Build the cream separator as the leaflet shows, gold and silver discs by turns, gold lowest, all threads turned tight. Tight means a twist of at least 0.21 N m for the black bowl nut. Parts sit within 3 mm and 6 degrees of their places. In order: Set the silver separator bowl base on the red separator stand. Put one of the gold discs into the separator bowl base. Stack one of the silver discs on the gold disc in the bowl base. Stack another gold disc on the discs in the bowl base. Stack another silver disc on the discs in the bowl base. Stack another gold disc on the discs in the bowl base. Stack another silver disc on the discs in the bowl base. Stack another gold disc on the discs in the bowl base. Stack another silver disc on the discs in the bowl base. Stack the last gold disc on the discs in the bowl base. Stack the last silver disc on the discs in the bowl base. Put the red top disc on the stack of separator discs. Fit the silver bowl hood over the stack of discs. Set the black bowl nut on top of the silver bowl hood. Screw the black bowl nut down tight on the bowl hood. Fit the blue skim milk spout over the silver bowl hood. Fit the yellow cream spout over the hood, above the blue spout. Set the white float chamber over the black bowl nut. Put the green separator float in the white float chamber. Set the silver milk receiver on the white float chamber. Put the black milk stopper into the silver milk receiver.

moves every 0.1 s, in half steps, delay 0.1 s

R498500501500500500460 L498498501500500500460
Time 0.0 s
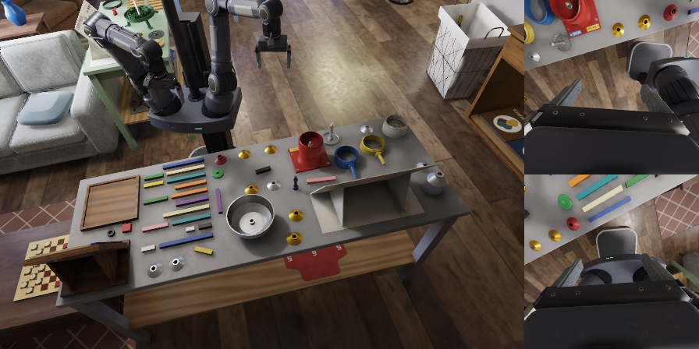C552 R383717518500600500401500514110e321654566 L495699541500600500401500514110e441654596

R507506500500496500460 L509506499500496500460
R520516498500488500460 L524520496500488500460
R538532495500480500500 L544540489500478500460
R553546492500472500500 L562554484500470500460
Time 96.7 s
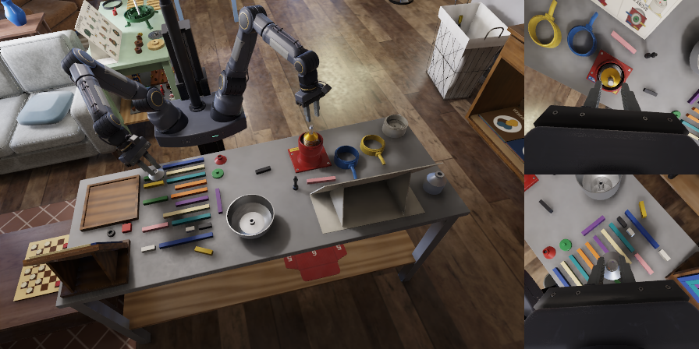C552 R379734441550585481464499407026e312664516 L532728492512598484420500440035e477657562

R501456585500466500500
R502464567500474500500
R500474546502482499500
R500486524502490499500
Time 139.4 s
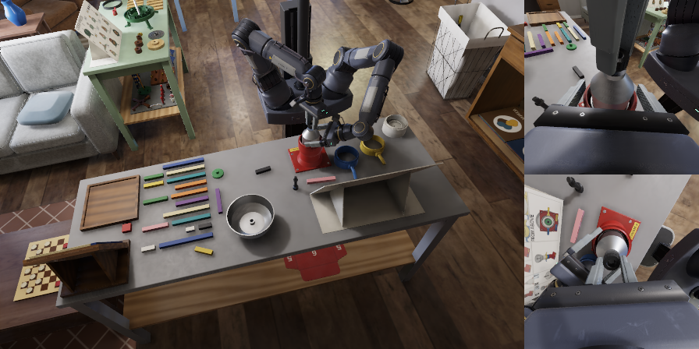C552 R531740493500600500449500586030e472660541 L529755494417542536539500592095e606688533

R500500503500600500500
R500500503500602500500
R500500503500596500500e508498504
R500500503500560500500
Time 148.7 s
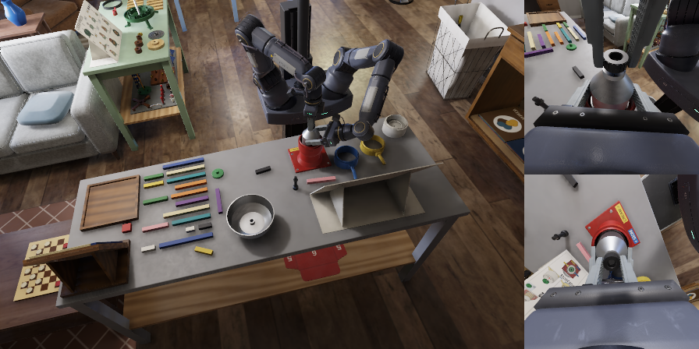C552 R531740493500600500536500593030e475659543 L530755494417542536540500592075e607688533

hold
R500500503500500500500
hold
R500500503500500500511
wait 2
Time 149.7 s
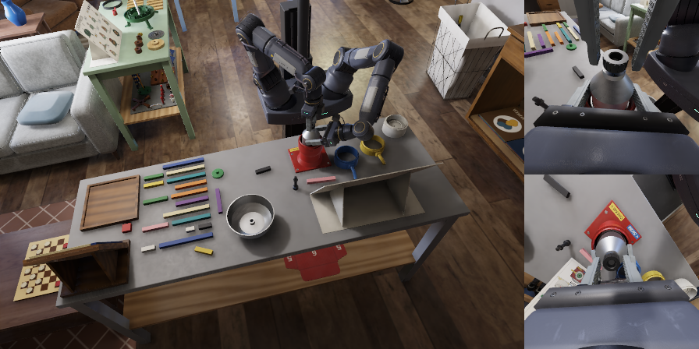C552 R531741493500600500546500589041e476659544 L530755494417542536539500592075e607688533

R501498502500456500500e492506489
R501498502500418500500
R498498501500398500500
R500500503500394500500
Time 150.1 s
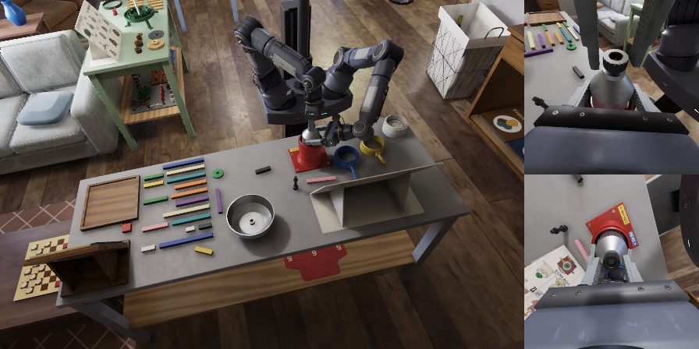C552 R531740493500600500507500600041e474659542 L530755494417542536539500592075e607688533

R500500503500394500500
R501500502500392500500
R501498502500390500500
R500498503500394500500e486512483
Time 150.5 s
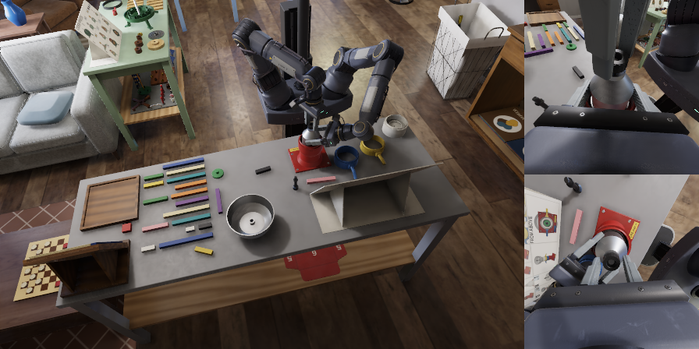C552 R531740493500600500435500576041e472661540 L530755494417542536539500592075e607688533

R498498501500394500500
R498500501500392500500
R501500502500394500500
R501500502500394500500
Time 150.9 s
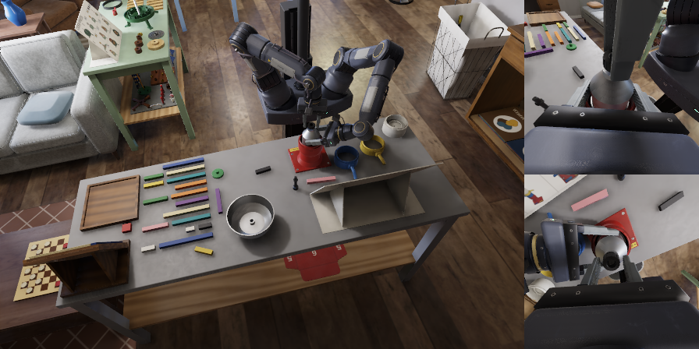C552 R531740493500600500400500508041e469663538 L530755494417542536539500592075e607688533

R500498503500394500500e486516480
R500498503500394500500
R500498503500392500500
R501500502500394500500
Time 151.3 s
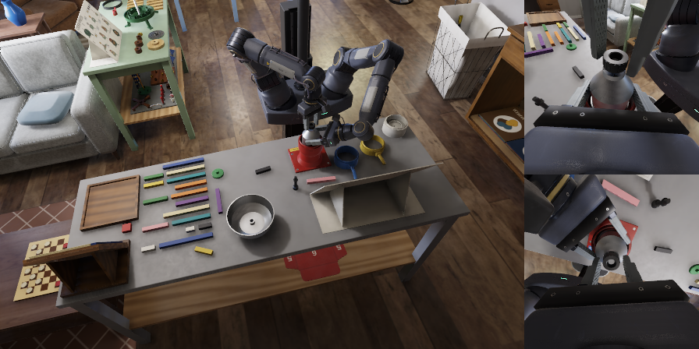C552 R531740493500600500424500435041e466666534 L530755494417542536539500592075e607688533

R501500502500394500500e487518478
R500498503498394501500
R500498503500394500500
R500498503500392500500e487524478
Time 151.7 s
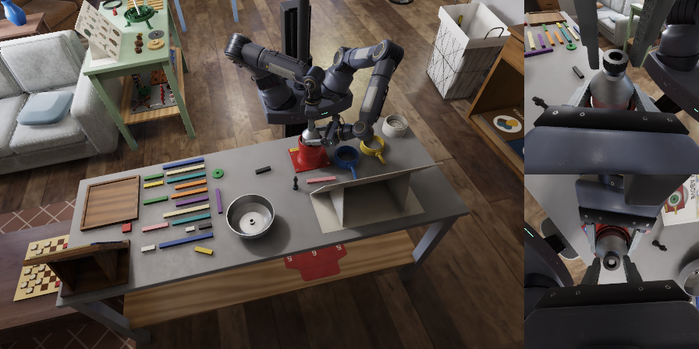C552 R531740493500600500491500400041e463669531 L530755494417542536539500592075e607688533

R501500502500392500500
R501500502500392500500
R501500502500394500500
R500498503500392500500e486530473
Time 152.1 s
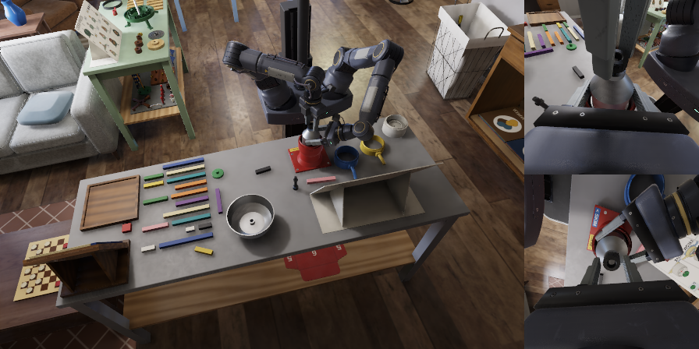C552 R531740493500600500564500424041e461673526 L530755494417542536539500592075e607688533

R500498503500394500500
R498500501498394501500
R501500502498394501500e492532474
R500500503500394500500
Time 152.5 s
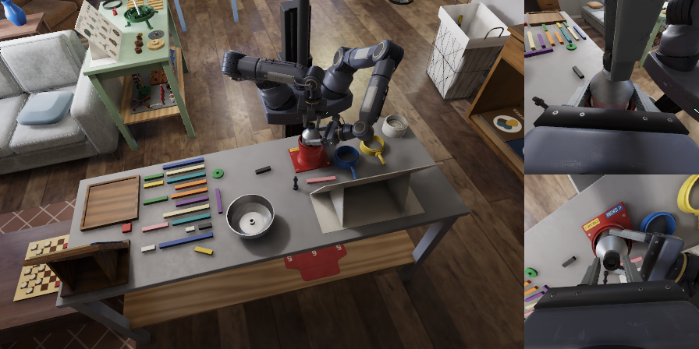C552 R531740493500600500600500491041e458679521 L530755494417542536539500592075e607688533

R500498503500394500500
R500498503500392500500e495538472
R501498502500394500500
R500500500500402500500
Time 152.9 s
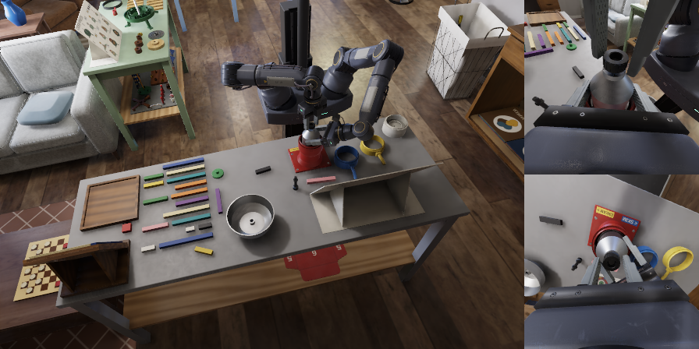C552 R531740493500600500577500564041e456686516 L530755494417542536539500592075e607688533

R500500503500438500500
R501500504500474500500
R501498502
R501498502500500500460
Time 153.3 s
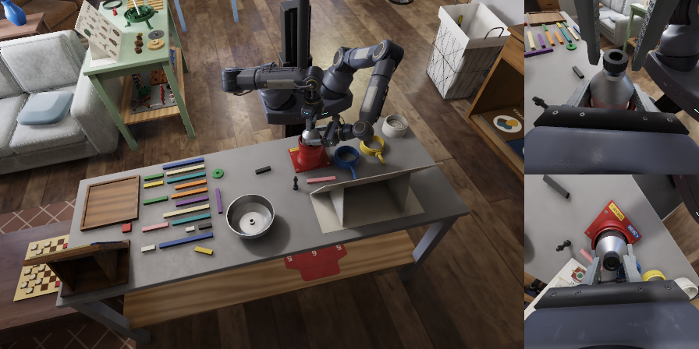C552 R531740493500600500547500588041e456691513 L530755494417542536539500592075e607688533

hold
hold
hold
hold
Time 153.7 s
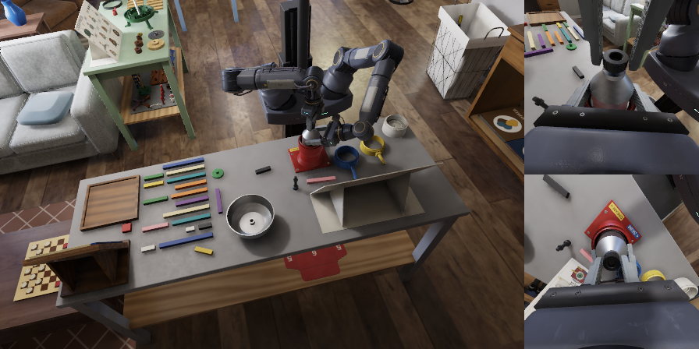C552 R531740493500600500547500588031e456691513 L530755494417542536539500592075e607688533

hold
R500498503500504500500
R500500503500516500500
R500502503500534500500
R500502503500566500500e504484509
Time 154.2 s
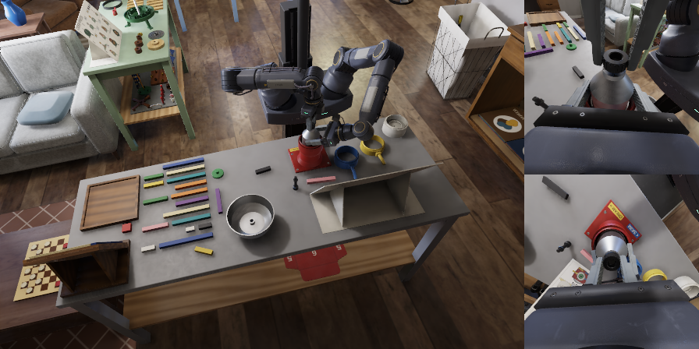C552 R531740493500600500552500586030e456690514 L530755494417542536539500592075e607688533

R501502502500596500500
R501502502500610500500
R500502503500612500500e509468523
R500502503500612500500
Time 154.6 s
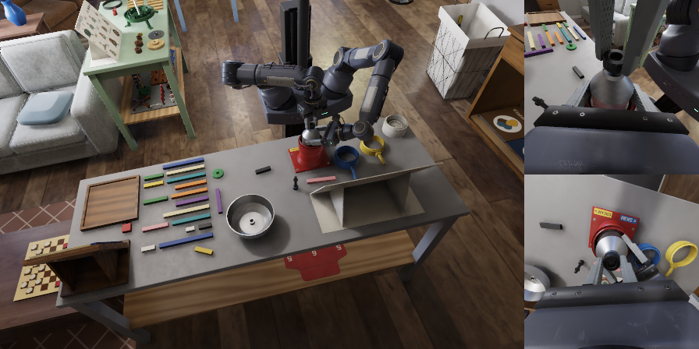C552 R531740493500600500592500540030e457684517 L530755494417542536540500592075e607688533

R500502503500612500500
R500502503500612500500e512472521
R500502503500614500500
R500502503500614500500
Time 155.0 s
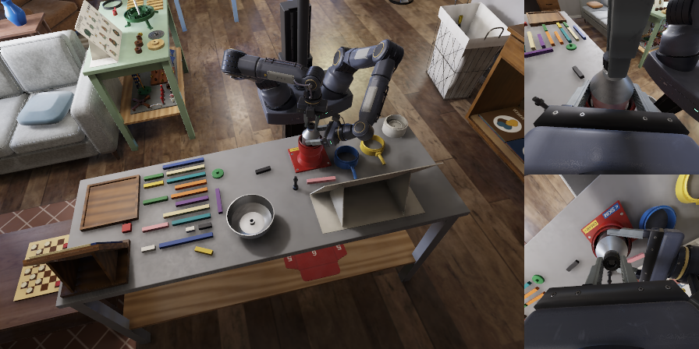C552 R531741493500600500592500461030e459678523 L530755494417542536540500592075e606688533

R500502503500612500500
R500502503500612500500e514480517
R500502503500612500500
R500502503500612500500
